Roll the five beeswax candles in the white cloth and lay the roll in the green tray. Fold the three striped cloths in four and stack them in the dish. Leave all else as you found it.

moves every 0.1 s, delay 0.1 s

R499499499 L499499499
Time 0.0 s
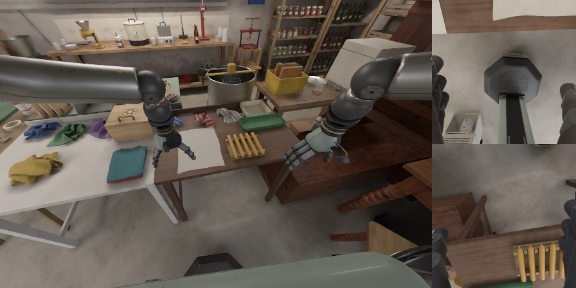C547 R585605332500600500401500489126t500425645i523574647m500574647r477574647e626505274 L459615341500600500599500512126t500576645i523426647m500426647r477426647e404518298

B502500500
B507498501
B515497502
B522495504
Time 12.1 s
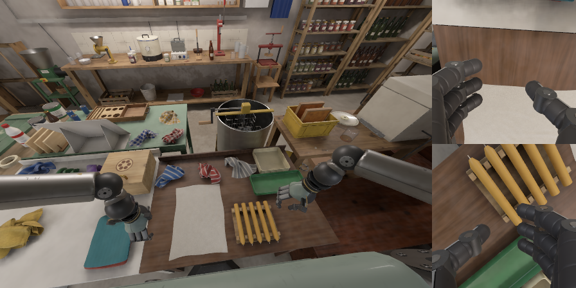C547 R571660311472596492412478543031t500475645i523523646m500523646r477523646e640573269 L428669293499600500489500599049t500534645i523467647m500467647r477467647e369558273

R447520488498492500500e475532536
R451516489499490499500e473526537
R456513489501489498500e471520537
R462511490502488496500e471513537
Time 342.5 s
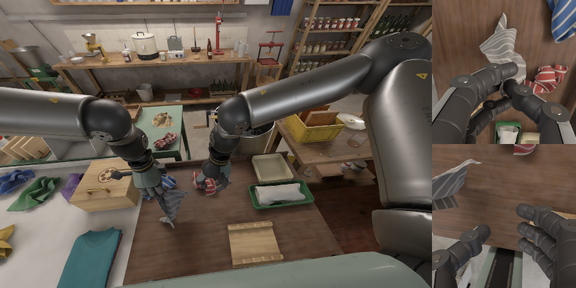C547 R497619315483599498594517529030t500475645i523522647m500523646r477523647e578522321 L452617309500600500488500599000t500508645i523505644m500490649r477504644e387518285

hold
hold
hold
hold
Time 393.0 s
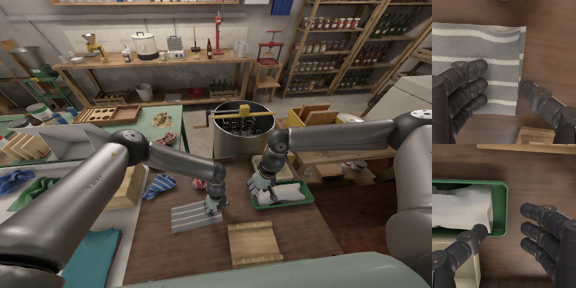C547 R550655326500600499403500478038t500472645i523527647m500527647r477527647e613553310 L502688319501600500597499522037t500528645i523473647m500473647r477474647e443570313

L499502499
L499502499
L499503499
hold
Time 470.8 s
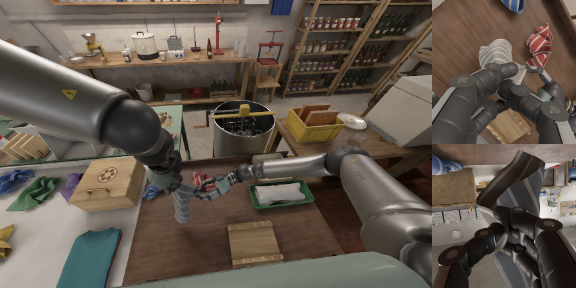C547 R482656323409524466535500406000t500491646i523497644m500509649r477499646e598584313 L465605311489597522555488583000t500504644i523506644m500491650r477504644e414492284

hold
hold
hold
hold
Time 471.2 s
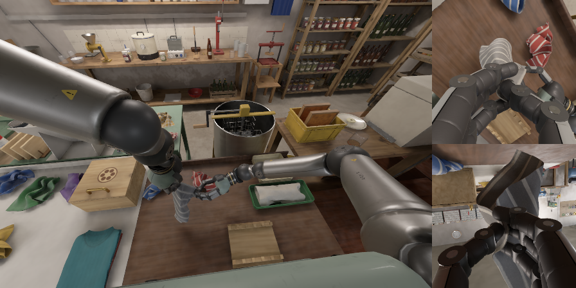C547 R482656323409524466535500406000t500491646i523497644m500509649r477499646e598584313 L465605311489597522555488583000t500504644i523506644m500491650r477504644e414492284

hold
R501498499500500499500 L499500499499499499500
R504496499501501498500 L499500499499498498500
R506494498501502496500 L498500500499497497500
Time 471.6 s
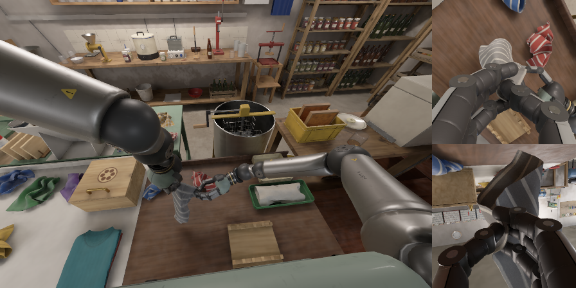C547 R482655323409525466535500406000t500491646i523497644m500509649r477498646e599583313 L465606311490597521554488583000t500504644i523506644m500491650r477504644e413493284

R509493497502502495500 L498500500498496497500
R511492496502502494500 L497500501497494496500
R512491497502503493500 L497501501497493494500
R511490497503503492500 L497501502498493494500
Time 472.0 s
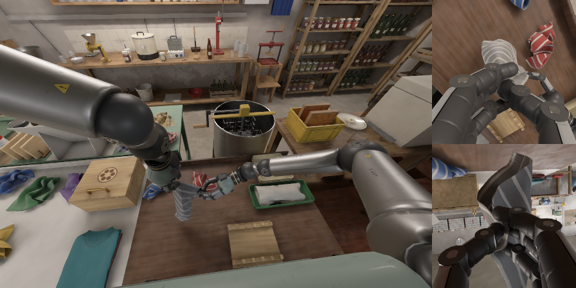C547 R487652322411534471531500405000t500491646i523497644m500509649r477497645e605576312 L464606312495599516546488588000t500504644i523506644m500491650r477504644e407496284

R511490497503503492500 L497500502498493494500
R512490497502503493500 L497500501497493494500
R512490496502503493500 L497501501497493495500
R511490496503503493500e510481497 L498501502497493495500
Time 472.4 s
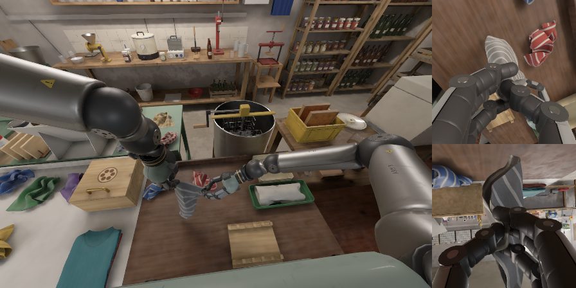C547 R492648321414546477526500403000t500492646i523497644m500510649r477497645e611568310 L463607313502599512535488593000t500504644i523506644m500491650r477504644e400499282

R511491497502503493500 L498501502497493494500
R511492497502502493500 L497501501498494494500
R509492497502502494500 L497500500498495496500
R506494497501502495500 L498499500499496497500
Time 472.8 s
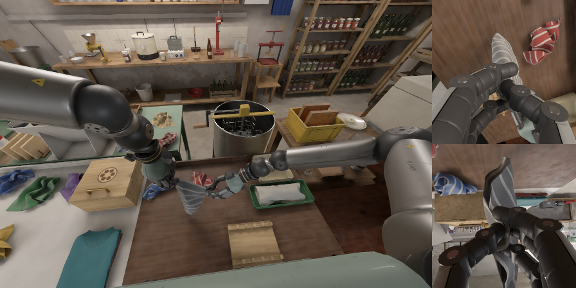C547 R497645320418555482522501403000t500492646i523497644m500510649r477496645e616562308 L462607314509599509525489596000t500504644i523506644m500491650r477504644e394503281

R504496498501501497500 L500499500499497498500
R502498499 L500500500
hold
hold
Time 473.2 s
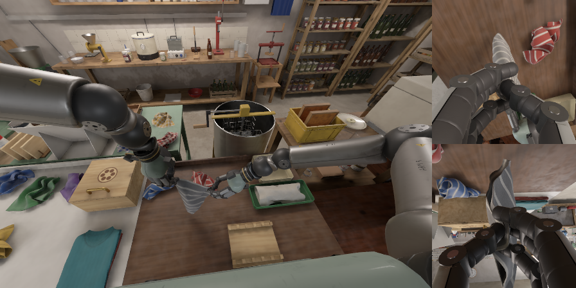C547 R498644320420557483521502402000t500492646i523497644m500510649r477496645e616560307 L462607314511599508522490597000t500504644i523506644m500491650r477504644e393504281

R500499499
hold
hold
hold
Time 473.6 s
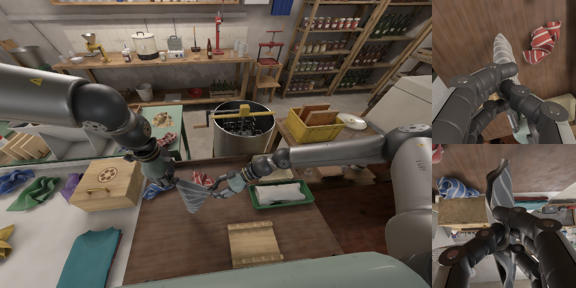C547 R498644320420557483521502402000t500492646i523497644m500510649r477496645e616560307 L462607314511599508522490597000t500504644i523506644m500491650r477504644e393504280

hold
hold
hold
hold
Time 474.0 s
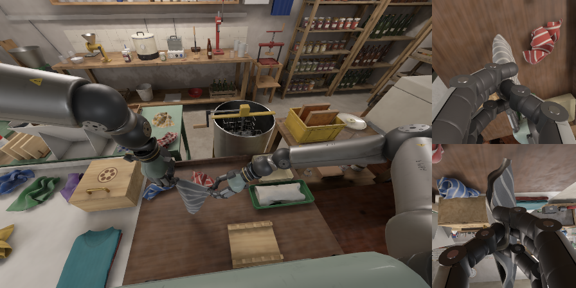C547 R498644320420557483521502402000t500492646i523497644m500510649r477496645e616560307 L462607314511599508522490597000t500504644i523506644m500491650r477504644e393504280

hold
hold
hold
R498501499500499501500 L500499498501501500500
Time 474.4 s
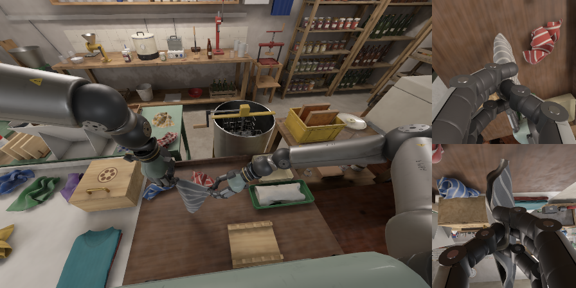C547 R498644320420557483521502402000t500492646i523497644m500510649r477496645e616560307 L462607314511599508522490597000t500504644i523506644m500491650r477504644e393504280

R496502499499499502500 L500499497501502501500
R494504500499499504500 L501498497502504503500
R492506501499498505500 L502498497502505504500
R491507501498497506500 L503498497502506505500e515490504
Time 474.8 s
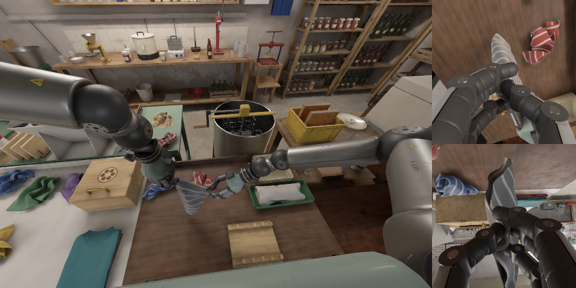C547 R496646321417553480524501403000t500492646i523497644m500510649r477496645e614563309 L463607314507599510528488595000t500504644i523506644m500491650r477504644e395502281

R489508502497497507500 L502498496503507506500
R489508501498497507500 L502498495503507505500
R489508501498497507500 L502498495503507505500
R488508501498497507500 L502498496503507506500
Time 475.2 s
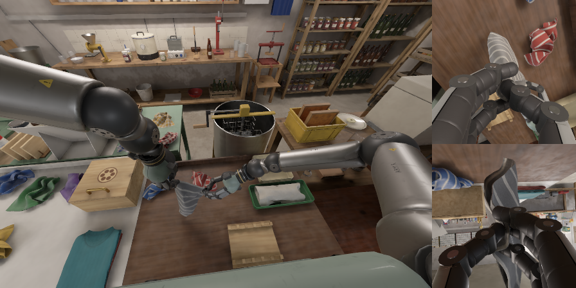C547 R491650322413543474528500404000t500492646i523497644m500510649r477497645e609570311 L464606312500599514539487591000t500504644i523506644m500491650r477504644e402498282

R489509501498497507500 L502498496503507506500
R489509502498497508500 L503498496503507505500
R489508502497497508500 L503497496503507505500
R490507501498498506500 L502497496503506505500
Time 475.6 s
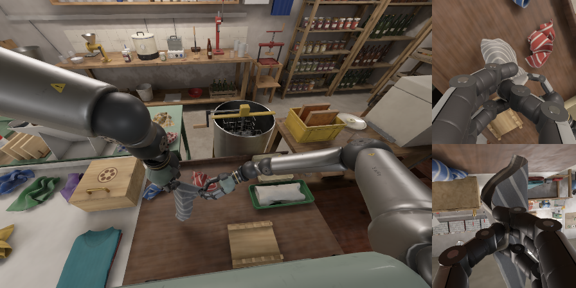C547 R486653323410531468533500406000t500492646i523497644m500510649r477497645e602578313 L465606311494598518549487586000t500504644i523506644m500491650r477504644e409495284

R491507500498498505500 L501498496502505504500
R493505500499498504500 L501498496502504503500
R495503500499499502500 L501498497501502502500
R498502500500500501500 L500498498501501501500
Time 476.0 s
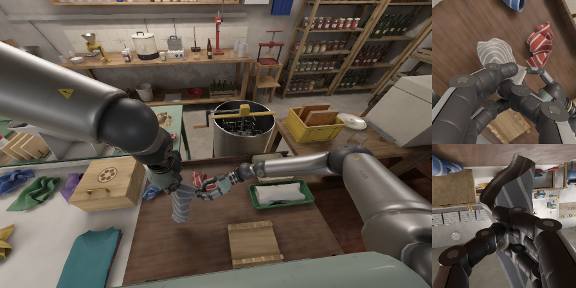C547 R483655323410525465536500407000t500492646i523497644m500510649r477498646e598583313 L465605310490597521555488583000t500504644i523506644m500491650r477504644e413493284

R500501500
L500499499500500500500
hold
hold
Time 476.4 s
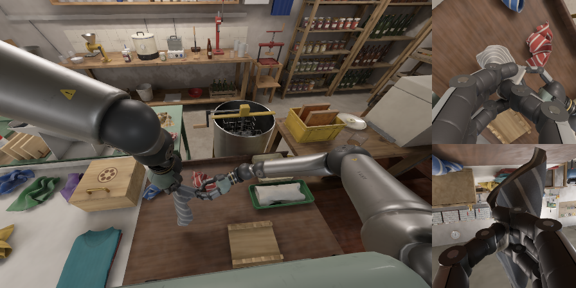C547 R483656323409524465536500407000t500492646i523497644m500510649r477498646e598584313 L466605311490597522555488582000t500504644i523506644m500491650r477504644e414493285

hold
hold
hold
hold
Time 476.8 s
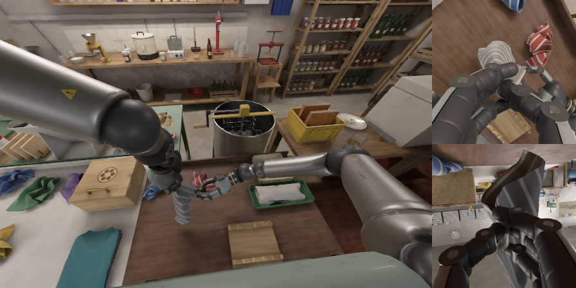C547 R483656323409524465536500407000t500492646i523497644m500510649r477498646e598584313 L466605311490597522555488582000t500504644i523506644m500491650r477504644e414493285

hold
Rt500508495i500504501m500490495r500501499
Rt500498498i500513503m500500497r500511501
Rt500489499i500515502m500507497r500516500
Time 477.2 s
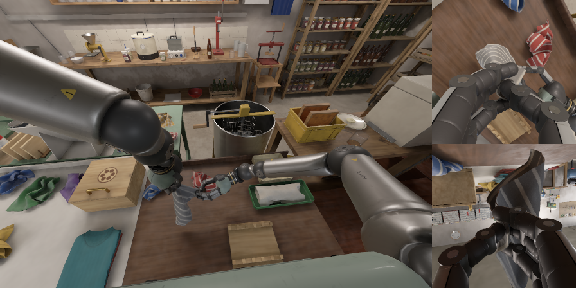C547 R483656323409524465536500407000t500492645i523500645m500510649r477501646e598584313 L466605310490597522555488582000t500504644i523506644m500491650r477504644e413493284

Rt500487500i500515501m500509498r500514500
Rt500487500i500513500m500510499r500514500
Rt500493500i500509501m500505500r500508501
Rt500497500
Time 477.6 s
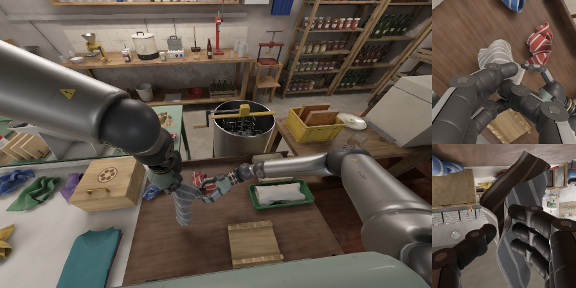C547 R483656323409525465536500407022t500480645i523517646m500519646r477517646e598584313 L466605310490597522555488582000t500504644i523506644m500491650r477504644e413493284

hold
hold
hold
hold
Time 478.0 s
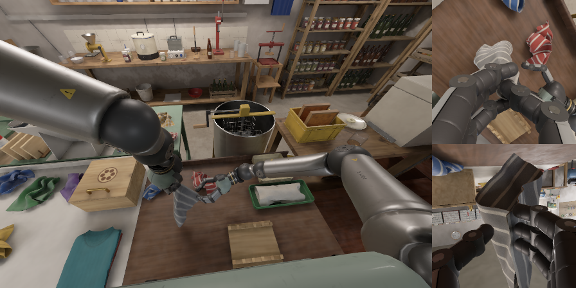C547 R483656323409524465536500407023t500479645i523519647m500519646r477519647e598584313 L466605310490597522555488582000t500504644i523506644m500491650r477504644e413493284

hold
hold
hold
hold
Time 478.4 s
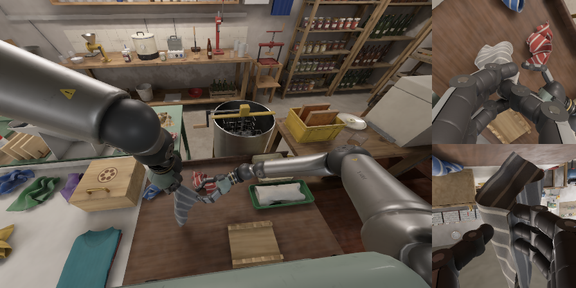C547 R483656323409524465536500407023t500479645i523519647m500519646r477519647e598584313 L466605310490597522555488582000t500504644i523506644m500491650r477504644e413493284

hold
hold
hold
hold
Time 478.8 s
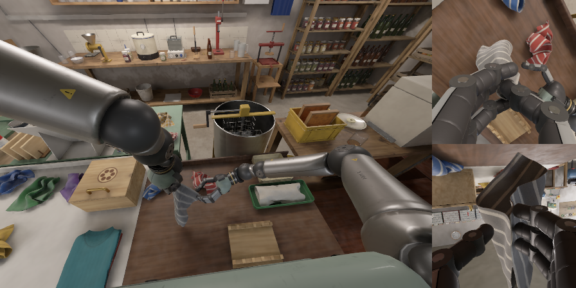C547 R483656323409524465536500407023t500479645i523519647m500519646r477519647e598584313 L466605310490597522555488582000t500504644i523506644m500491650r477504644e413493284

hold
hold
hold
hold
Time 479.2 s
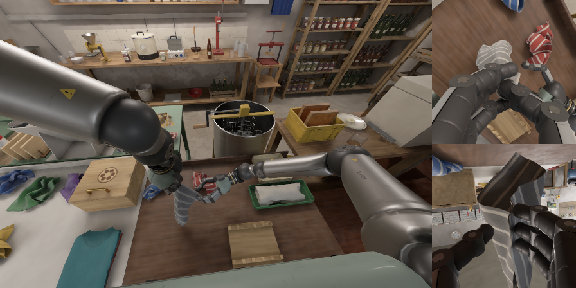C547 R483656323409524465536500407023t500479645i523519647m500519646r477519647e598584313 L466605310490597522555488582000t500504644i523506644m500491650r477504644e413493284

R500499499
R500498499
R501497499
R501496500
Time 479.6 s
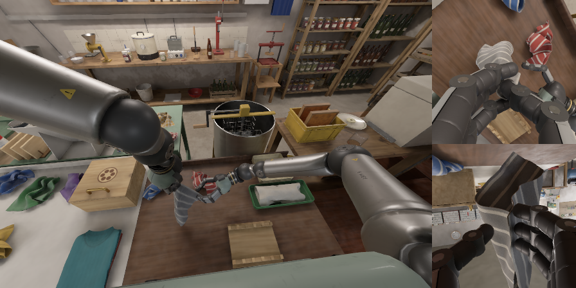C547 R483655323409524465536500407023t500479645i523519647m500519646r477519647e598583313 L466605310490597522555488582000t500504644i523506644m500491650r477504644e413493284

R501497500
hold
R500499499
hold
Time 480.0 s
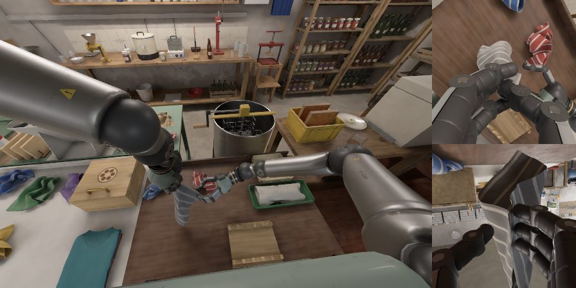C547 R483655323409524465536500407023t500479645i523519647m500519646r477519647e599583313 L466605310490597522555488582000t500504644i523506644m500491650r477504644e413493284

hold
hold
R500499499
hold
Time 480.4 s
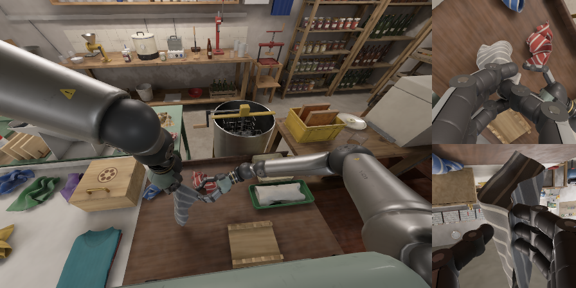C547 R483655323409524465536500407023t500479645i523519647m500519646r477519647e599583313 L466605310490597522555488582000t500504644i523506644m500491650r477504644e413493284

hold
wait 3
R499500499
R499501499499500500500
R498501498
